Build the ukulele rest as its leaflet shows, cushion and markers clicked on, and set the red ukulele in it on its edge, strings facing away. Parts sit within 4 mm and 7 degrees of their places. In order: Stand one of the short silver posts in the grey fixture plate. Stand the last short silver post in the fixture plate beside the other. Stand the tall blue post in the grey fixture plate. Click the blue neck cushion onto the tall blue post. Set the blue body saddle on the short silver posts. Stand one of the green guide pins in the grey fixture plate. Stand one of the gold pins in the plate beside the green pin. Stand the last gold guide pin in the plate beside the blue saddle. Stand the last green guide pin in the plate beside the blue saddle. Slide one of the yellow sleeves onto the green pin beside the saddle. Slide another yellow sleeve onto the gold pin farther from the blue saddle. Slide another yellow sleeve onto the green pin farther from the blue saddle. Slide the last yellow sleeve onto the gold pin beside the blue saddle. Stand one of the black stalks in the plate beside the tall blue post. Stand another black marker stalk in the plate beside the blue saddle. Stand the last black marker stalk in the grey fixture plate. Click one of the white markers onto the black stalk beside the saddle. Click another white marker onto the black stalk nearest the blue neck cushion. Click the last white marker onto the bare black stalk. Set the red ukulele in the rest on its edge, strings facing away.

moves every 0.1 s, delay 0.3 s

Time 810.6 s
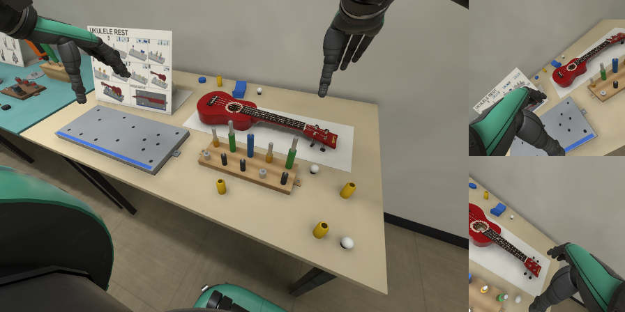C549 R547548346500600501542499591096t515488623i521606624m504606625r487607622l472604602e593528265 L427549351499600500458500409096t515512623i521394624m504394625r487393622l472396602e391564282 E525542

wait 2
Ri501500500r500489501l500498501
Ri502500500m501500500r500458494l502476507
Rm502500500r502436467l506446496
Rm502500500r503447447l507438468
Ri501500500r502475452l504461454
Rl501487464
Rl501500485
Ri500498501r500500498l501500494
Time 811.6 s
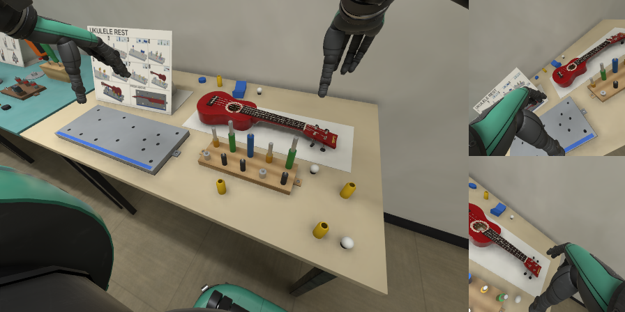C549 R547548346500600501542499591096t515488623i523606624m506606625r490540582l478542588e593528265 L427549351499600500458500409096t515512623i521394624m504394625r487393622l472396602e391564282 E525542

R496505497500498500500t500506501i500491501m500494500l501500496 L503495502
R489512493500496500500t500511501i500486501m500488500 L507487505e491479502
R482521489500492500500t500511501i500488500m500488500 L515479510e488465505
R475529486500488500500t500512500i500490499m500488500 L524474515e491456512
R471534484500485500500t500513500i500489500m500488500 L530476518e493452511
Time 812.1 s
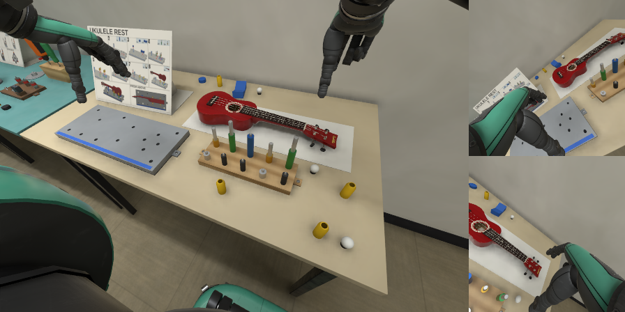C549 R546549345500600501540499591096t515491624i523599626m506603625r490540567l479539560e594529265 L428548352499600500458500409096t515512623i521394624m504394625r487393622l472396602e389560283 E525542

R471535483499483501500t500513500i500488500m500488500 L532483521e496451509
R471532483499482501500t500513500i500487500m500488500 L529489519
R472533483500481500500t500512500i500495500m500488500 L522495514
R473533484500482500500i500495500m500495500 L513498508
R474536485499482501500t500502500m500495500 L505499504
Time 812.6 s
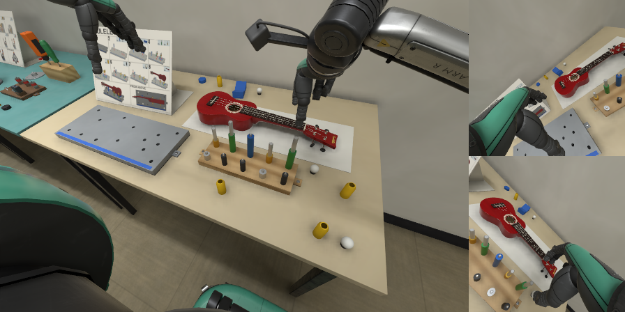C549 R531566337500600500516500599057t515510624i523580625m506584625r490540566l479539560e595539263 L443537361499600499458499409096t515512623i521394624m504394625r487393622l472396602e386534288 E525542

R476538487500483501500t500498500i500499500m500499500
R480541488500485501500t500507499i500496500m500494499r500501498l500500499 L499500500500500499500
R487537492500489501500t500502500i500499500m500499500r500501500l501500500
R494528496500493501500t500507499i500496499m500496499r500500499l500500499
R498516498t500498500i500501500m500502500r500500501l501500500
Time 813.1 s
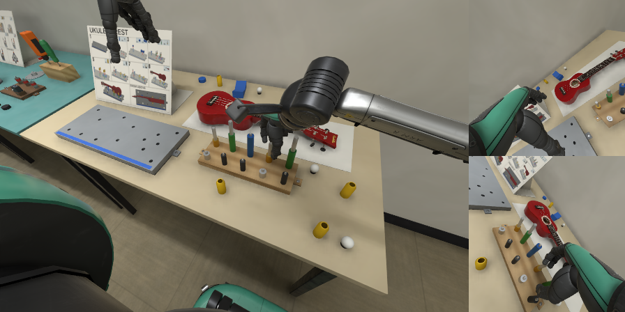C549 R517586330501600500482500598041t515518624i523574625m506574625r490540566l479539560e595548262 L447536364499600500458500409096t515512623i521394624m504394625r487393622l472396602e387529289 E525542

R499507499500499500500
hold
R500499500
hold
hold
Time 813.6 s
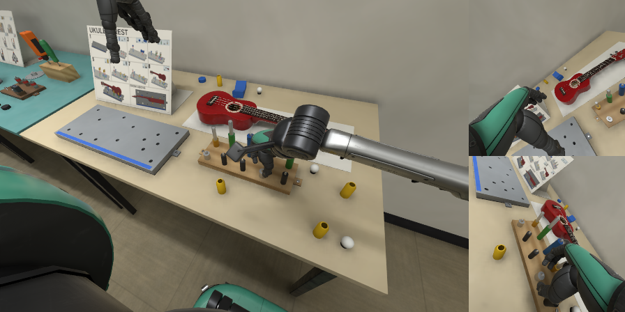C549 R514597328500600500473500596037t515521624i523573625m506573625r490540566l479539559e595552261 L447536364500600500458500409096t515512623i521394624m504394625r487393622l472396602e386529288 E525542

hold
hold
R500499500
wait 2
R501501501
R504509505t500504500i500495500m500496500
R506519508
R504523505i500495500m500496500
R501521501t500503500i500495500m500496500
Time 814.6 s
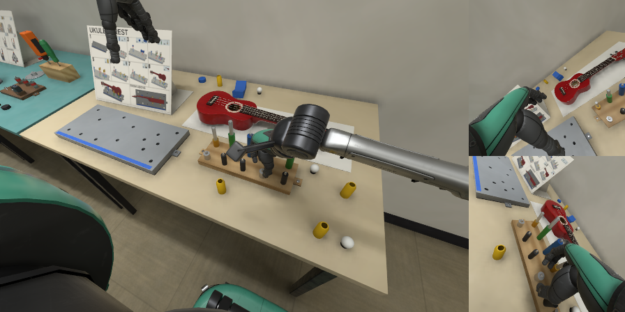C549 R515597329500600500473500596038t515521624i523573625m506573625r490540566l479539559e595553261 L447536364500600500458500409096t515512623i521394624m504394625r487393622l472396602e386529288 E525542

R500512500i500495500m500496500
Rt500503500i500495500m500496500
Rt500503500i500495500m500496500
Rt500503500i500495500m500496500
Rt500503500i500495500m500496500
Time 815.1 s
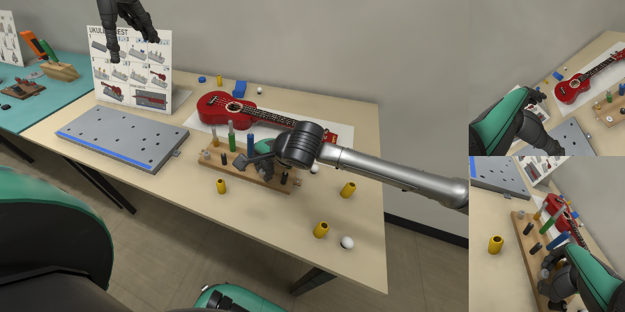C549 R516606331500600500473500596025t515526624i524564625m506567625r490540566l479539559e595556260 L447536364500600500458500409096t515512623i521394624m504394625r487393622l472396602e386529288 E525542

Rt500503501i500494500m500496501
Rt500504500i500500499m500496500
Rt500499500i500500499m500495500
Rm500495500
Rt500504499i500497499m500499499
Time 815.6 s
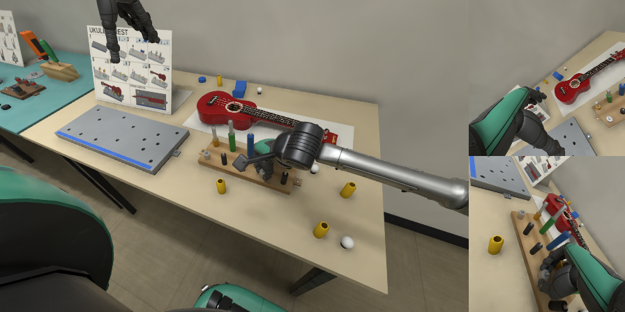C549 R516606331500600500473500596016t515529625i524559626m506561626r490540566l479539559e595556260 L447536364500600500458500409096t515512623i521394624m504394625r487393622l472396602e386529288 E525542

Rt500510498i499495499m500499498r500500498l500500499
Rt500509498m500498498r500500497l500500497
Rt501509498m500496498
Rr500500497
Ri499495498r500500497l501501497
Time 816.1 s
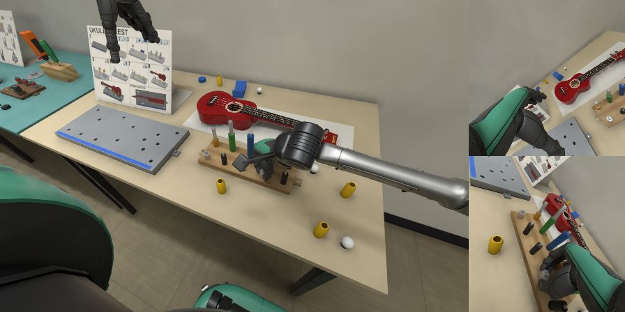C549 R516606331500600500473500596014t515531624i524559625m506559625r490540565l479539558e595556260 L447536364500600500458500409096t515512623i521394624m504394625r487393622l472396602e386529288 E525542

hold
Rr500500497
Ri499495499r500501497l500500498
hold
R500498500
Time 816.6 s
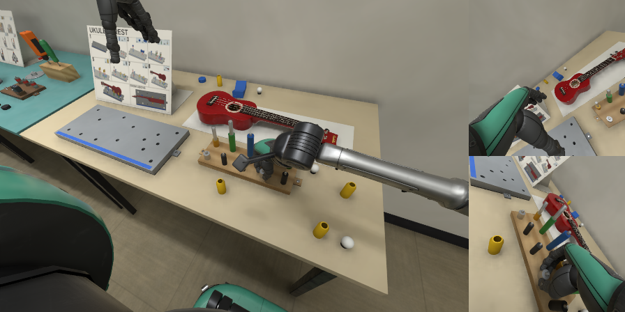C549 R516606331500600500473500596013t515531624i524559625m506559625r490540561l479540555e595556260 L447536364500600500458500409096t515512623i521394624m504394625r487393622l472396602e386529288 E525542

R500490500r500501498l500501498
R500480500e501495501
R500470500
R500462500r499501499l500501499
R500456500
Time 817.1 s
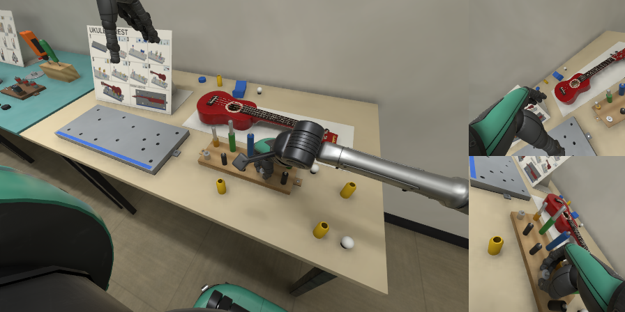C549 R516603331500600500473500596013t515531624i524558626m506559625r490541558l479540552e595555260 L447536364500600500458500409096t515512623i521394624m504394625r487393622l472396602e386529288 E525542

R500456500t501509498i499494498
R500463500r500501499
R500474500
R500486500
hold
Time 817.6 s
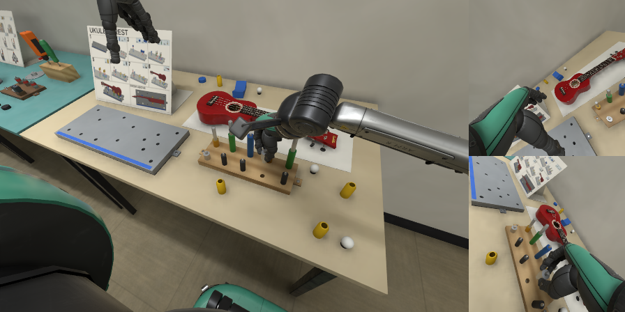C549 R516582331500600500473500596013t515531624i524558626m506559625r490542556l478542551e595545262 L447536364500600500458500409096t515512623i521394624m504394625r487393622l472396602e386529288 E525542

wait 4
R500500499
hold
Rm500497500
R500500500
hold
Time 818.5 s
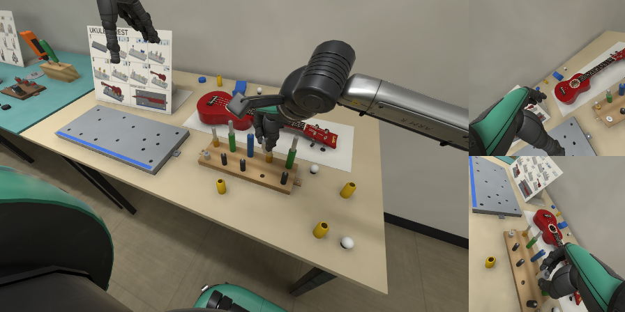C549 R516577330500600500473500596013t515531624i524558625m506559625r490543556l478542551e595543263 L447536364500600500458500409096t515512623i521394624m504394625r487393622l472396602e386529288 E525542

hold
B500505505
B500514514
B500524523
B500533531
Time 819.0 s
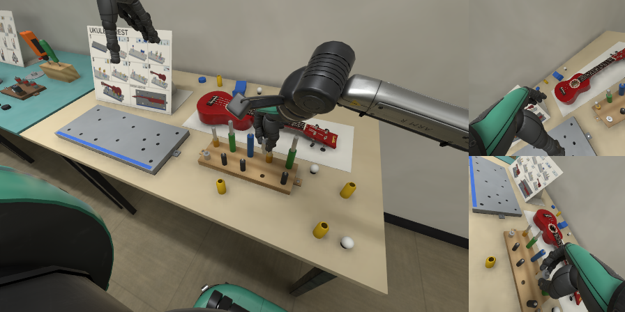C549 R516577331500600500473500596013t515531624i524558625m506559626r490543556l478542551e594543264 L447536364500600500458500409096t515512623i521394624m504394625r487393622l472396602e385529288 E525542

B500540538
B500546544
B499550549
B499552551
B499552550
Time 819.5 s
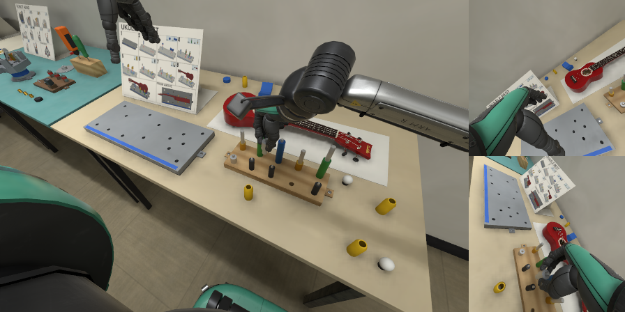C549 R516578330500600500473500596013t515531624i524558625m506559626r490543556l478542551e592543266 L447536364500600500458500409096t515512623i521394624m504394625r487393622l472396602e383529288 E525542

B499550548
B499546545
B500540539
B500532531
B500524523
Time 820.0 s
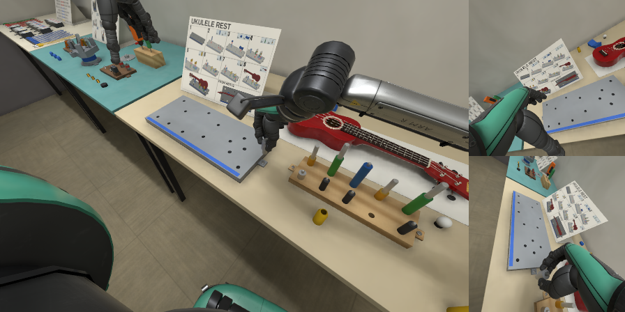C549 R516578330500600500473500596013t515531624i524558625m506559626r490543556l478542551e593543265 L447536364500600500458500409096t515512623i521394624m504394625r487393622l472396602e384529287 E525542

B500514514
hold
hold
hold
hold
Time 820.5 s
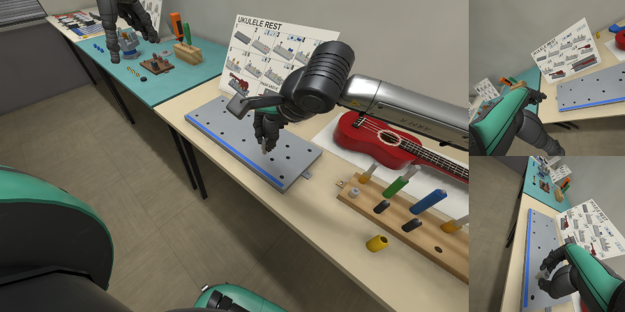C549 R516577330500600500473500596013t515531624i524558625m506559626r490543556l478542551e596543262 L447536364500600500458500409096t515512623i521394624m504394625r487393622l472396602e388529288 E525542

hold
hold
hold
L502499499
hold
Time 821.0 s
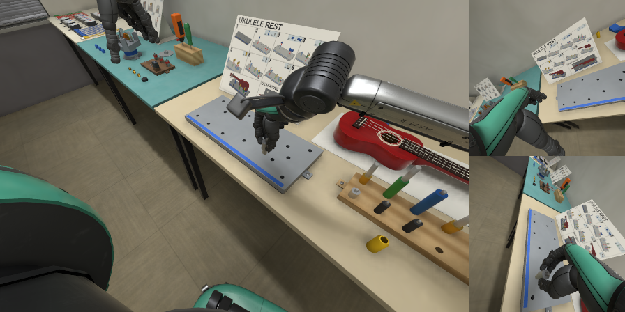C549 R516577331500600500473500596013t515531624i524558625m506559626r490543556l478542551e596543263 L447536364500600500458500409096t515512623i521394624m504394625r487393622l472396602e387529288 E525542

hold
R506504504500502500500
R513510509500505500500
R521515514500509500500
R525519517500513500500
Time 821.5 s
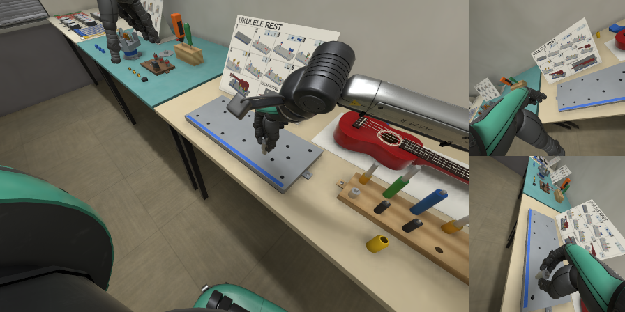C549 R516578331500600500474500596013t515531624i524558625m506559626r490543556l478542551e596544262 L447536364500600500458500409096t515512623i521394624m504394625r487393622l472396602e386529289 E525542

R526521518500515500500
R526522518500515500500
R524523517500515500500t502510497i498493497m500497498
R521524515501513500500m500496498
R514522510501509499500t503511497i498492497
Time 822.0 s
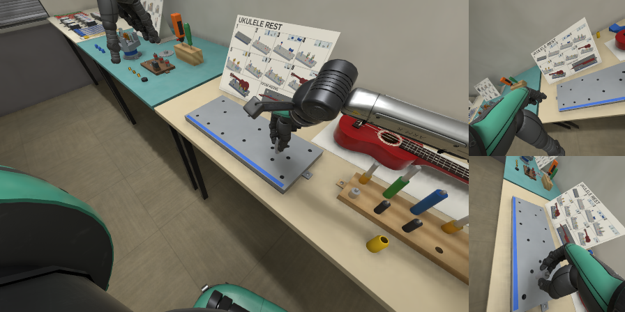C549 R529587339500600499495501600013t515531624i524558625m506559626r490543556l478542551e597547261 L447536364500600500458500409096t515512623i521394624m504394625r487393622l472396602e386529288 E525542

R508517505500505499500
R503509502t502511497
Rt501508498i499494498m500498499
hold
hold
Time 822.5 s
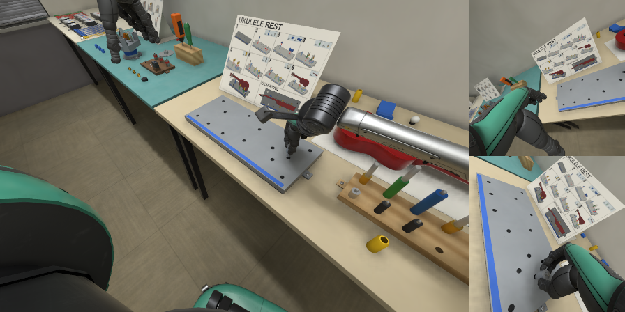C549 R537598345500600499512501599013t516531624i523558625m506559625r490543556l478542551e596551260 L447536364500600500458500409096t515512623i521394624m504394625r487393622l472396602e386529288 E525542

hold
hold
R500500501500500499500
R500501502499500499500
R500502502499500499500
R500503502499500498500
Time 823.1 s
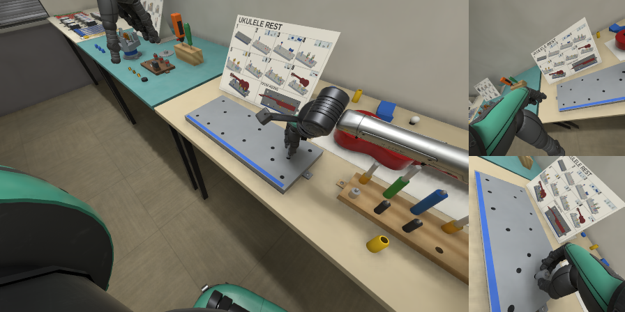C549 R537599345500600500512500599013t516531624i524558625m506559625r490543556l478542551e596551260 L447536364500600500458500409096t515512623i521394624m504394625r487393622l472396602e386529288 E525542

R500504501
R500504500
R500505500
R500505500
R500505500
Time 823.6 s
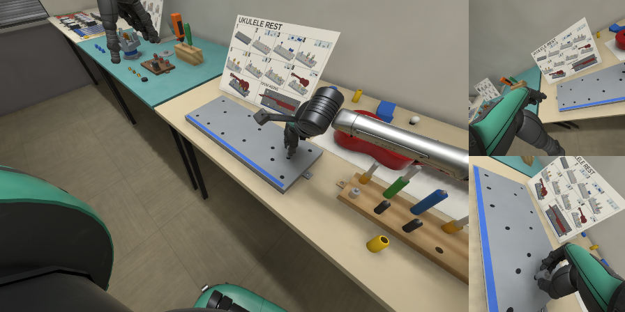C549 R537600346503600498512502599013t516531624i524558625m506559625r490543556l478542551e594551262 L447536364500600500458500409096t515512623i521394624m504394625r487393622l472396602e387529288 E525542

R500505500
R500505500t500508498r500500501l500500501
R500505500
R500505499
R500505499
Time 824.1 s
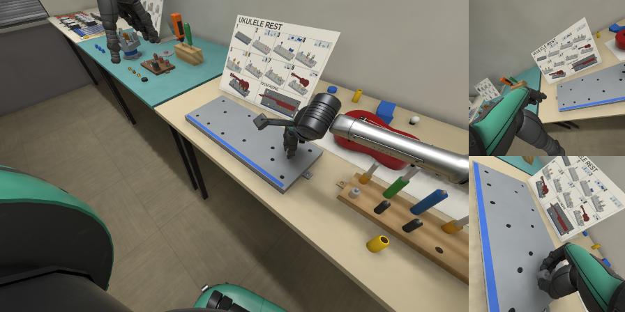C549 R537603346503600498512501599013t516531624i524558625m506559625r490543556l478542551e594552261 L447536364500600500458500409096t515512623i521394624m504394625r487393622l472396602e386529289 E525542

hold
R500501500
hold
hold
Rt500504499i500497499m500499499
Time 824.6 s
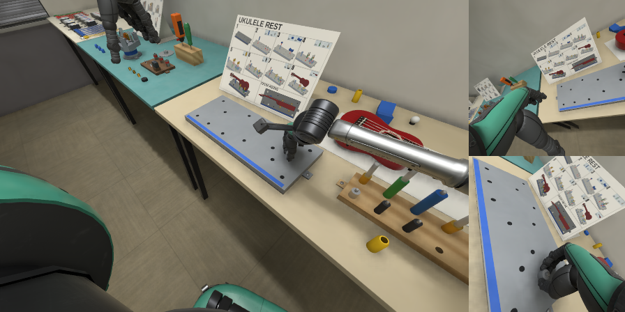C549 R537606346503600498512501599013t515531624i524558625m506559625r490543557l478542552e594553261 L447536364500600500458500409096t515512623i521394624m504394625r487393622l472396602e386529289 E525542

R500499500t500499500i500499500m500499500
Ri500501500m500501500
R500497500t500498500i500502500m500502500
R500490500t500498500i500503500m500503500
R502482499t500497500i500503500m500503500
R508477493t500493500i500510500m500510500r500499502l501498502
R515476486t500492500i500512500m500511500r500500504l500499503
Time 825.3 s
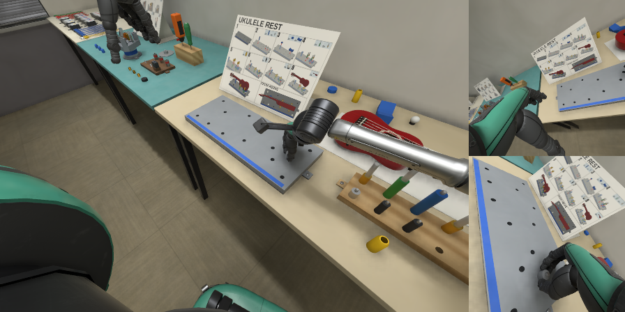C549 R537604346503600498512501599018t515528624i524560625m506561625r490543557l478542552e594552261 L447536364500600500458500409096t515512623i521394624m504394625r487393622l472396602e386529288 E525542

R524481476500500501500t500494500r500500504l501498505
R531488469r500499503e531499468
R534493466500500501500r500499502l500500502
R535496466500500501500r500500502l500500502
R535498466r500500502
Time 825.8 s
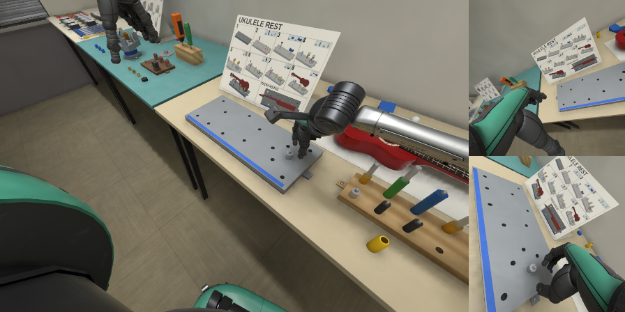C549 R547594336502600499512501599038t515520624i524573625m506573626r490542561l478539556e605549252 L447536364500600500458500409096t515512623i521394624m504394625r487393622l472396602e387529288 E525542

R535500466500500501500r500500502l501499503
R533503467r500500502l501500502
R530507470499499501500t500501500r500500502
R521511480r500499501
R511513489r500499501
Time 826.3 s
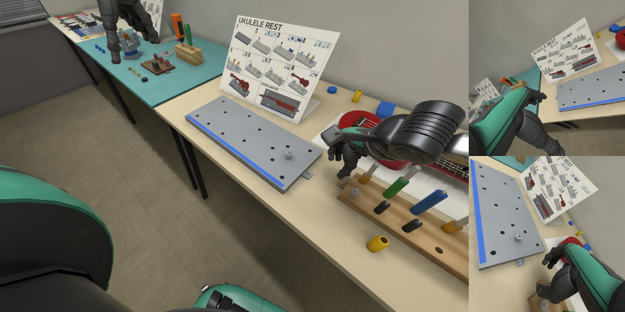C549 R564593320501600500512499599039t515520624i524573625m506573626r490541564l479539559e619547228 L447536364500600500458500409096t515512623i521394624m504394625r487393622l472396602e386529288 E525542

R504509496
R501503499
hold
hold
R501510500t500503500i500497500m500497500
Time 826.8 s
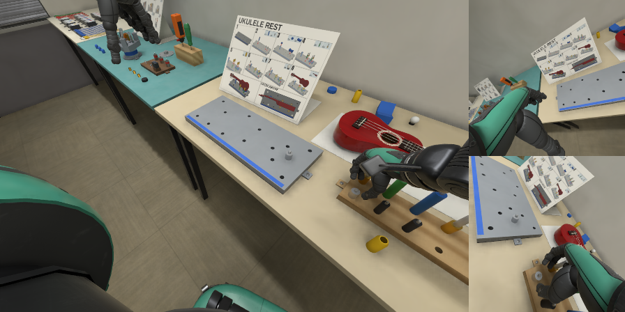C549 R572598312500600500511500599038t515520624i524573625m506573626r490541566l479539560e621547219 L447536364500600500458500409096t515512623i521394624m504394625r487393622l472396602e386529289 E525542

R501519501501500500500t500505500i500495500m500494500
R501521501t500505500i500495500
R500517501t500505500i500495500m500494500
R499510500t500504500i500495500m500494500
Rt500504500i500495500m500494500
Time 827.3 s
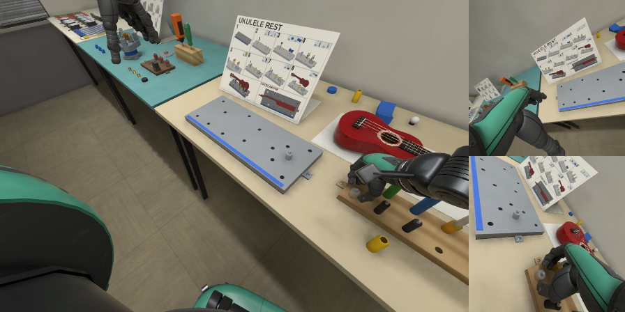C549 R572604312500600500511500599029t515525624i524569625m506568626r490541566l479539560e621549219 L447536364500600500458500409096t515512623i521394624m504394625r487393622l472396602e386529289 E525542

Rt500504500i500495500m500494500
Rt500505500i500495500m500494500
Ri500495500m500494500
Rt500500499i500494500m500499499
Rt500503499i499498499m500497498
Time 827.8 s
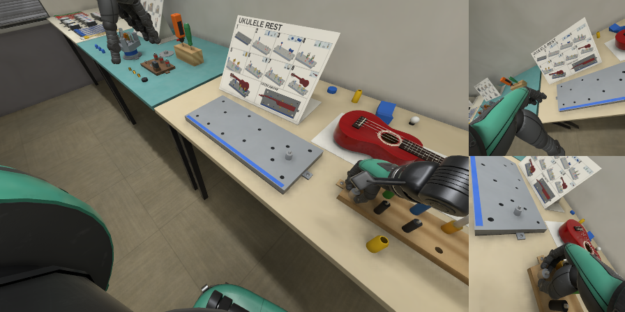C549 R572607312500600500511500599016t515530625i524562626m506560626r490541566l479539560e620550219 L447536364500600500458500409096t515512623i521394624m504394625r487393622l472396602e386529289 E525542

Rt501508498i499498499m500496498r500500499l500500499
Rt501513497i499497498m500494498r500500497l500500497
Rt501510498i499497499m500496499
Rt500508498i499496499m499495498r500500497
Rr500500497l501501498
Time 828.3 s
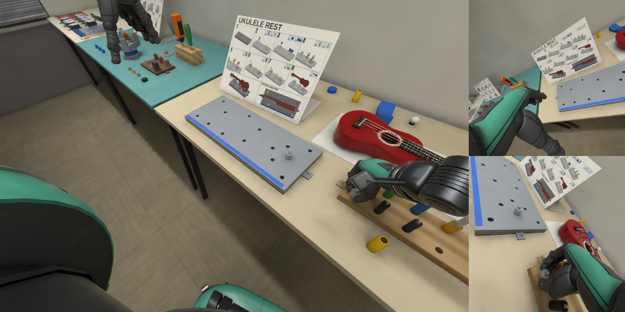C549 R572607312500600500511500599013t515531624i524560626m507559626r490541565l479539559e620550219 L447536364500600500458500409096t515512623i521394624m504394625r487393622l472396602e386529289 E525542

R500498500t500508498l501501498
R500490500r500500497l501501498
R499480502t500509498l500500498
R492474510i499495498r500501497l500500498
R483474519t500509497l500500498
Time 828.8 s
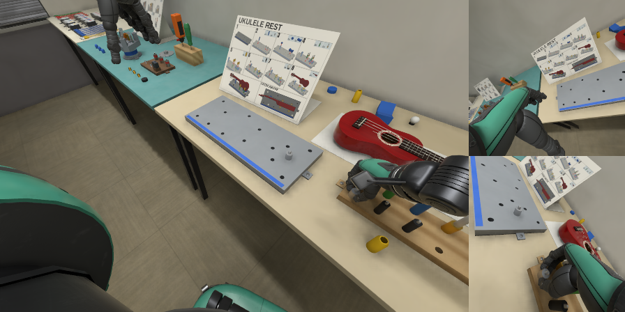C549 R572604312500600500511500599013t515532624i524561626m506559626r490541560l479540555e621550219 L447536364500600500458500409096t515512623i521394624m504394625r487393622l472396602e386529289 E525542

R475480530r500501498l500501498
R469486538500501500500t500510497m500495498r499501498
R465490540l500501499
R464493540t500511497i499494498m500494497r499501499l500501499
R463494538r500501499
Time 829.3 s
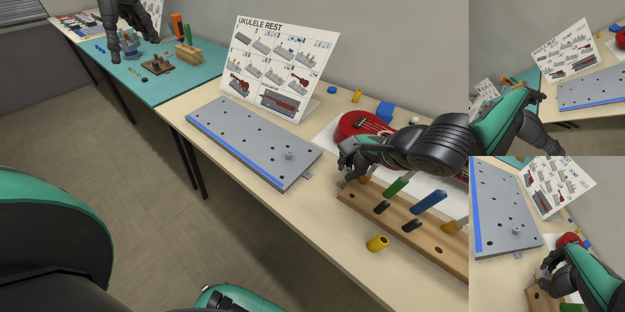C549 R562594325500600500512500599013t515532624i524560625m506559626r490542557l479541552e616549235 L447536364500600500458500409096t515512623i521394624m504394625r487393622l472396602e386529289 E525542

R462494537
R460494536
R459497534
R462506529
R468517524
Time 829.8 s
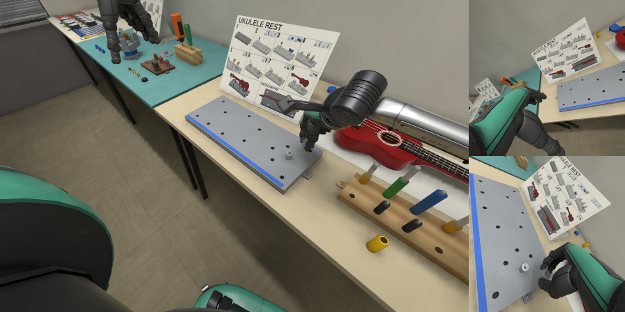C549 R541590346500600499512501599012t515532624i524560625m506558625r490543556l478542551e598548259 L447536364500600500458500409096t515512623i521394624m504394625r487393622l472396602e386529289 E525542

R480523515
R492522506
R499514501
hold
hold
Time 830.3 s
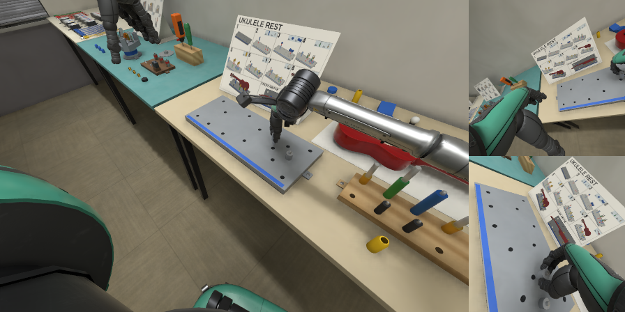C549 R527598356500600500512500599012t515532624i524560625m506558625r490543556l478542551e583551269 L447536364500600500458500409096t515512623i521394624m504394625r487393622l472396602e387529288 E525542

R500500500
hold
R500501500499500499500
R500502500
R500503500
R500505500
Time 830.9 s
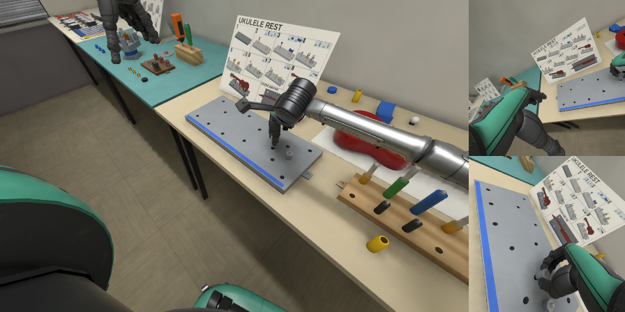C549 R527600357500600500512500599012t515532624i524560625m506558625r490543556l478542551e583551269 L447536364500600500458500409096t515512623i521394624m504394625r487393622l472396602e386529289 E525542

R500506500
R500505500t499511497m500495498
R500505500
R500505500
R500505500
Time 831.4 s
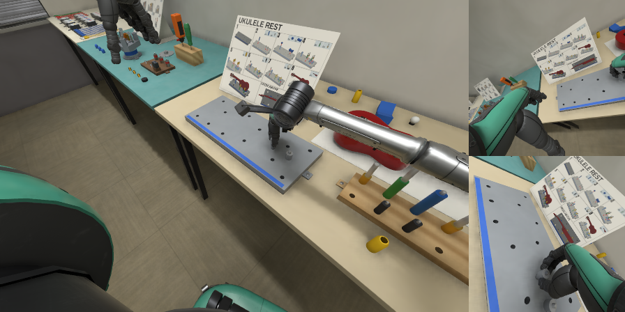C549 R527602357501600499512501599012t515532624i524560625m506558625r490543556l478542551e582552269 L447536364500600500458500409096t515512623i521394624m504394625r487393622l472396602e386529289 E525542

R500504500
R500505499
R500505499
R500503500
hold
